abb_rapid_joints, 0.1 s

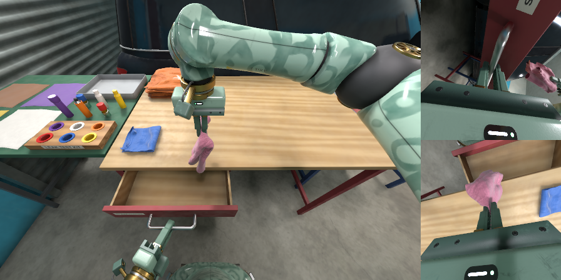R joints 112 8 -85 91 139 -119 125, 470 24 976, 0 -1 -100, 0 100 -1, 4. L joints -4 50 -71 127 -65 -66 32, 288 131 721, 90 -33 -28, 30 0 95, 12. Torso joints 221. Base. Head 0 49. Camera 198 0 1252, 66 0 -75, 0 -100 0
T_ROB_R: MoveAbsJ [112.2,8.1,-84.7,91.5,139.3,-119.0,124.9], vmax, fine, tool0;
T_ROB_R: g_MoveTo 3.6;
T_ROB_L: MoveAbsJ [-3.7,50.2,-71.1,126.9,-64.9,-65.9,31.6], vmax, fine, tool0;
T_ROB_L: g_MoveTo 11.6;
Set_torso [221.4];
Set_base [0.0,0.0,0.0];
Set_head [0.0,48.7];

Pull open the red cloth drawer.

T_ROB_R: MoveAbsJ [112.3,8.1,-84.7,91.8,139.3,-118.9,125.0], vmax, fine, tool0;
T_ROB_R: g_MoveTo 0.9;
T_ROB_L: MoveAbsJ [-5.3,50.6,-72.1,127.2,-66.3,-66.8,31.7], vmax, fine, tool0;
T_ROB_L: g_MoveTo 0.4;
Set_base [0.2,0.0,0.0];
Set_head [0.0,48.6];
